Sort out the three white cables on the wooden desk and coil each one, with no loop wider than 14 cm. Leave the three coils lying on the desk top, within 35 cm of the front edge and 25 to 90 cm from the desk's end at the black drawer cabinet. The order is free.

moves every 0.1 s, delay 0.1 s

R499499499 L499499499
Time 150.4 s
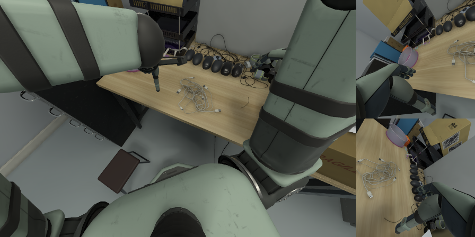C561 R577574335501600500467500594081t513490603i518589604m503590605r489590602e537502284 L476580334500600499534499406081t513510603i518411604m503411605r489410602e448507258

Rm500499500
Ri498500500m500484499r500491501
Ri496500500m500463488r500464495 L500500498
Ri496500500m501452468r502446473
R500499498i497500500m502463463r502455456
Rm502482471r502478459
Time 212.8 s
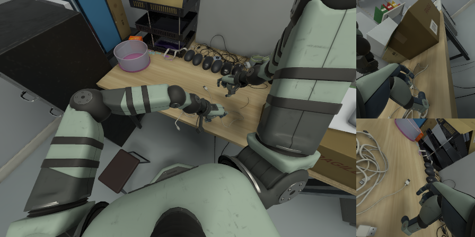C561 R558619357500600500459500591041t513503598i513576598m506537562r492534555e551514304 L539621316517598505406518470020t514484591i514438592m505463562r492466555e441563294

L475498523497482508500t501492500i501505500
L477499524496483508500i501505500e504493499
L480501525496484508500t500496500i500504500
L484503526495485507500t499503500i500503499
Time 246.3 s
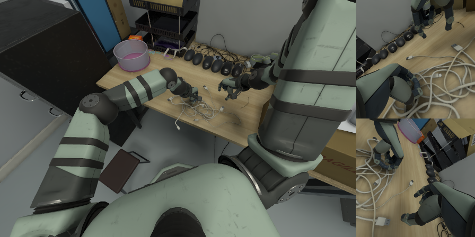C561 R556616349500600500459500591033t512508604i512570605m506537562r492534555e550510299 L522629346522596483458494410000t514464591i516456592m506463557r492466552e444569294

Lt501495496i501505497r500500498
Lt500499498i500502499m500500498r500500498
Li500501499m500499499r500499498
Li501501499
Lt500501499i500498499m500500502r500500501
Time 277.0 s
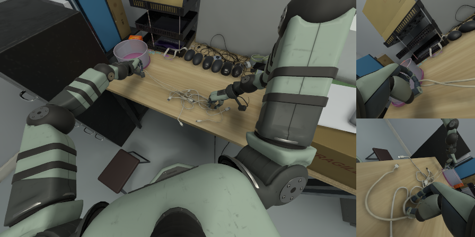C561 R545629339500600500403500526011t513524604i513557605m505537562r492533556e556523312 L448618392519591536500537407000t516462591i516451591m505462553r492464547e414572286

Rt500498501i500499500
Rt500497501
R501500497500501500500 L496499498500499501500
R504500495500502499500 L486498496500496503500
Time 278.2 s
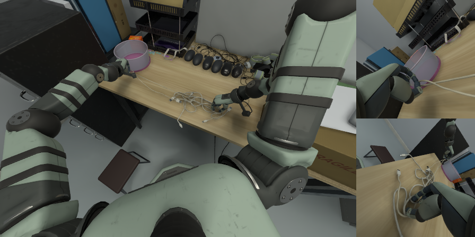C561 R551630333502600499406502535012t512523604i513556605m505537562r492533556e558521310 L428616389501592540513539409000t516462591i516451591m505462553r492464547e406570281

R506499493500502499500 L473494498499493503500
L474495498499493503500
L478496498500494503500
L488497499500496502500
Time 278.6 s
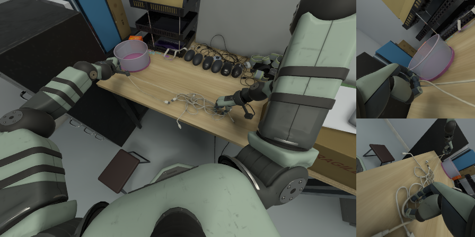C561 R553630331503600499407503537014t513520605i513556605m505537562r492533556e559521309 L418614389494592538520539410000t516462591i516451591m505462553r492464547e405568281

Rt500499500
Rt499500500
hold
Rt500501500
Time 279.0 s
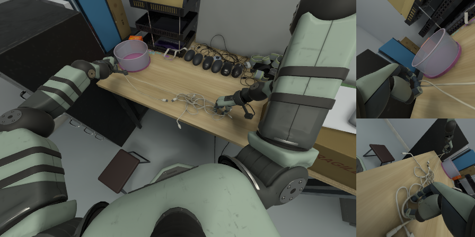C561 R553630331503600499407503537014t513520605i513556605m505537562r492533556e559521309 L414613389491592538523539411000t516462591i516451591m505462553r492464547e405567281

Rt500501500
Rt500501500
Rt500501500
hold
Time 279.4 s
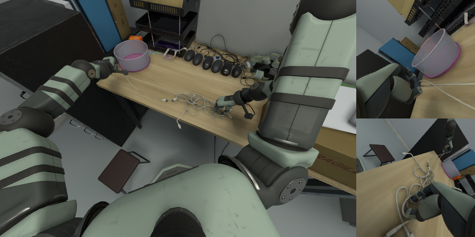C561 R553630331503600499407503537013t513521605i513556605m505537562r492533556e559521309 L415613389491592538523539411000t516462591i516451591m505462553r492464547e405567281

hold
hold
hold
hold
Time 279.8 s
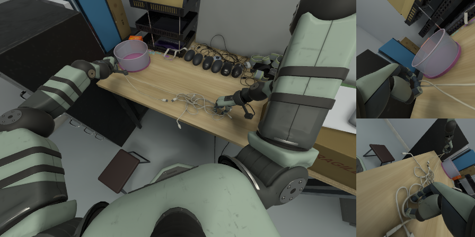C561 R553630331503600499407503537012t513522605i513556605m505537562r492533556e559521309 L415613389491592538523539411000t516462591i516451591m505462553r492464547e405567281

hold
hold
hold
hold
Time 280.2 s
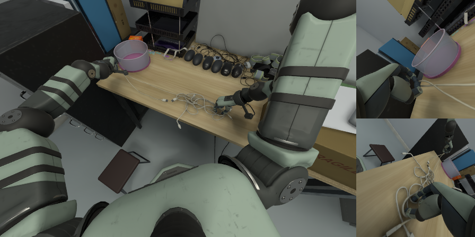C561 R553630331503600499407503537012t513522605i513556605m505537562r492533556e559521309 L415613389491592538523539411000t516462591i516451591m505462553r492464547e405567281

hold
hold
hold
hold
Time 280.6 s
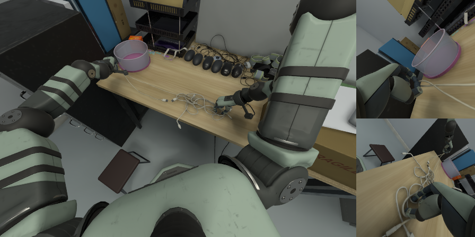C561 R553630331503600499407503537012t513522605i513556605m505537562r492533556e559521309 L415613389491592538523539411000t516462591i516451591m505462553r492464547e405567281

hold
hold
hold
hold
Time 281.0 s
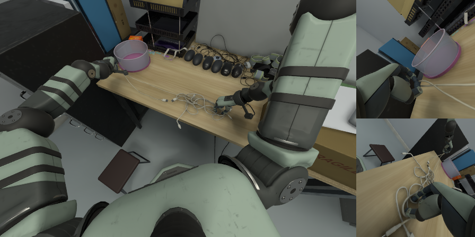C561 R553630331503600499407503537012t513522605i513556605m505537562r492533556e559521309 L415613389491592538523539411000t516462591i516451591m505462553r492464547e405567281

L502503497499507500500
L504507495499514500500
L505509494498517499500e492509495
L505510494498517499500e494510496
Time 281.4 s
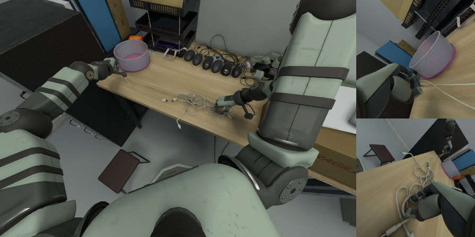C561 R553630331503600499407503537012t513522605i513556605m505537562r492533556e559521309 L416616388495593537511538408000t516462591i516451591m505462553r492464547e402569279

L505510494498517499500
L506509494498517499500
L506509494498517499500
L506509495498517499500
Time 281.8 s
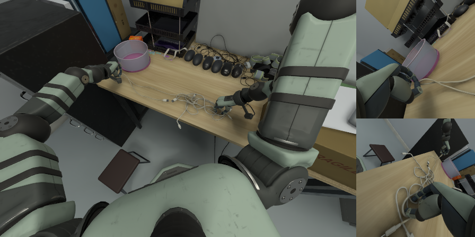C561 R553630331503600499407503537012t513522605i513556605m505537562r492533556e559521309 L419620386505594534490535407000t516462591i516451591m505462553r492464547e401570278

L506510495497517499500
L506510495497517499500
L507511494497516500500
L507512494497514500500
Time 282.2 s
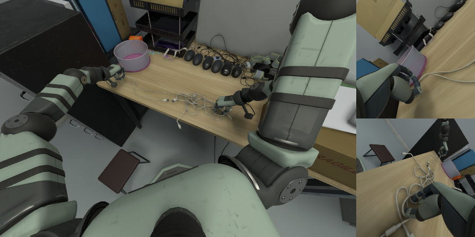C561 R553630331503600499407503537012t513522605i513556605m505537562r492533556e559521309 L422625384515595527465531412000t516462591i516451591m505462553r492464547e406572281

L507512494497513500500
L507512494497512500500
L507514494496512500500
L507513494496511500500
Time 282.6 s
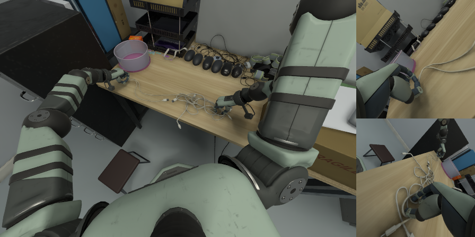C561 R553630331503600499407503537012t513522605i513556605m505537562r492533556e559521309 L424630382519596521450527418000t516462591i516451591m505462553r492464547e412574285

L506506495498507500500
hold
hold
hold
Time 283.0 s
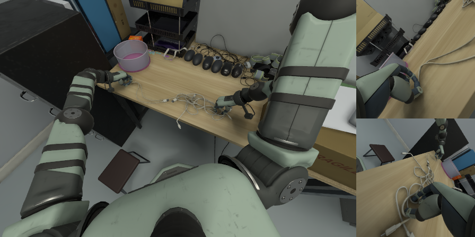C561 R553630331503600499407503537012t513522605i513556605m505537562r492533556e559521309 L426633381521597515441524423000t516461590i516451591m505462553r492464547e422580289

hold
hold
L501499496
L501498495
